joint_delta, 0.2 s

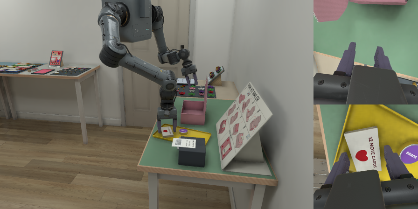R joints 50 51 -87 92 -61 -25 -1, 395 -300 24, 0 0 -100, 82 57 0, 71. L joints 0 25 -47 124 63 -92 -93, 379 155 151, 35 -3 -94, -93 -15 -35, 40. Torso joints 649. Base. Camera 846 -1294 605, -42 83 -37, 89 45 -1

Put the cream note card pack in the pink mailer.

R500501500502500499501496
